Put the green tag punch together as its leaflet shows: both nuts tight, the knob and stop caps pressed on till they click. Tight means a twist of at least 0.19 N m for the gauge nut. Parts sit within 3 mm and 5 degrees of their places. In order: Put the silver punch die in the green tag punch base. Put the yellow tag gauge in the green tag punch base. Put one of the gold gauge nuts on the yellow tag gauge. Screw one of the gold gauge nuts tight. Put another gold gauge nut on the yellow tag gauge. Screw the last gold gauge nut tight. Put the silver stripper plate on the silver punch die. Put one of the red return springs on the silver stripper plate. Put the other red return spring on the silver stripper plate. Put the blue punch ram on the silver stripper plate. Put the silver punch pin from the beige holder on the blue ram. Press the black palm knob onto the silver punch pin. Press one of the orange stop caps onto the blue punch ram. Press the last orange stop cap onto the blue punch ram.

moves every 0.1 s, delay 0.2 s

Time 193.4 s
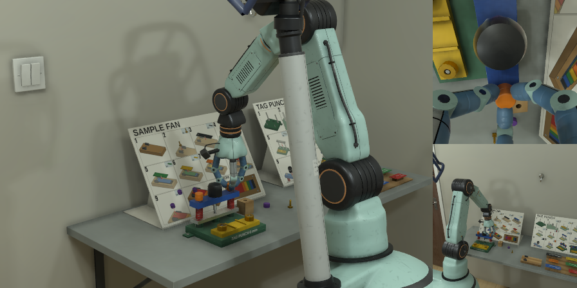C514 R511639684502599510486490599015t500485645i514507644m487508644e552522626

R500498501
R500497501
hold
hold
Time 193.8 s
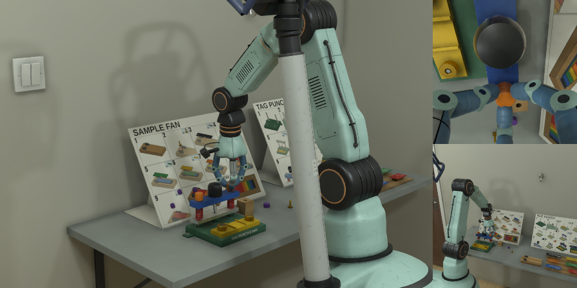C514 R511639684502599510486490599015t500485645i514507645m487507644e553521625

Rt500509496i489494494m511494494
Rt500501500i499500500m501500500
Rt500498500i502501500m498501500
R500497500t500496500i503502500m497502500
R500493500t500489499i509506500m490506500
R501487500t500485500i512508501m487508501
R501478499503500502500
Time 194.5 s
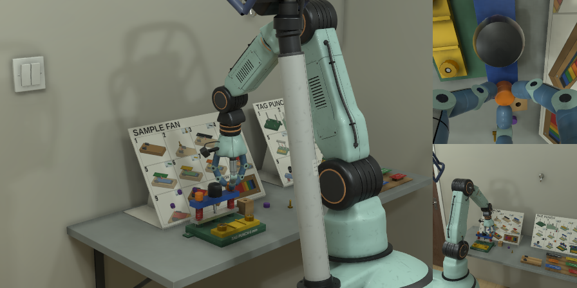C514 R511638684502599510486490599021t500481646i517508645m484509645e553521625

R502472498507500505500t500494501m494504501
R503468496510500508500
R505467495511500509500m499501501
R507467491512500510500i500501500
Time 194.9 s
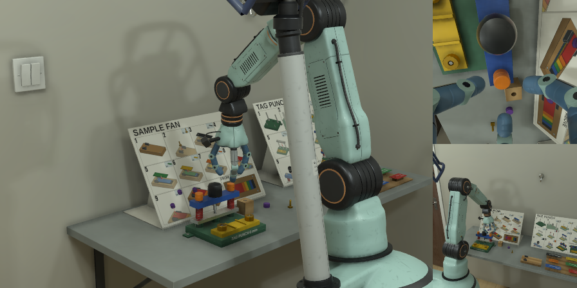C514 R511627684497598517487483598048t500467646i528515646m472516646e561517615

R510470488512500510500
R513477484511500509500i500501500
R515484482510500507500
R512492485507500505500
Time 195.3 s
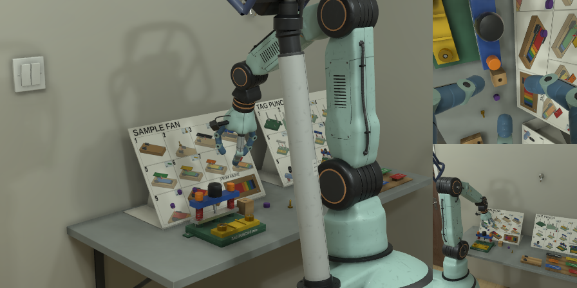C514 R514614680483592535491463593049t500467646i528516646m471517647e577516597

R508498489504500504500
R504501495502500502500
hold
R500500500
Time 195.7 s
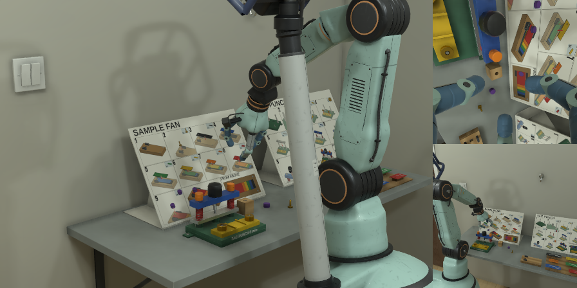C514 R518611674476587544494454589050t500467646i528517646m471517647e585517588

hold
hold
hold
hold
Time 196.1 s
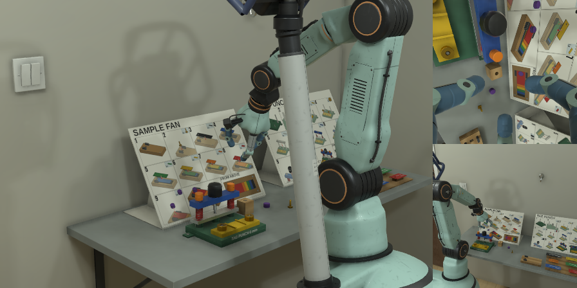C514 R518611674476587544494454588050t500467646i528517646m471517647e585517588

hold
hold
hold
hold
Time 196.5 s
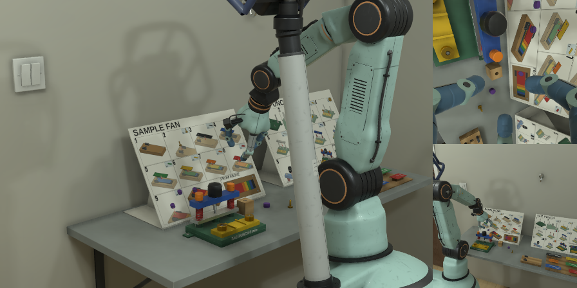C514 R518611674476587544494454588050t500467646i528517646m471517647e585517589

done
